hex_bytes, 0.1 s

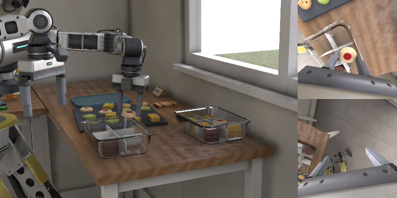R -264 268 1116, 0 100 0, -50 0 -86, 110. L -74 378 1472, -8 100 1, 95 8 -31, 53. Base. Camera 1268, -1 22 97, 100 3 0

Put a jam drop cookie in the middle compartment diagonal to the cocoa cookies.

8008008008008008000007C8808839800800800882800800800
